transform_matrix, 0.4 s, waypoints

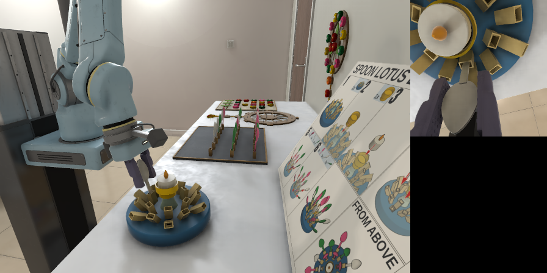R 442 -310 85, 25 -4 -97, -15 -99 0, 31. Camera 663 -674 315, -21 92 -33, 98 21 -4
matrix: 0.958 -0.150 0.246 0.442 -0.145 -0.989 -0.038 -0.310 0.249 0.000 -0.969 0.085; gripper: 0.031

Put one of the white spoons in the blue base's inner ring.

matrix: 0.958 -0.149 0.245 0.442 -0.145 -0.989 -0.038 -0.310 0.248 0.001 -0.969 0.085; gripper: 0.040
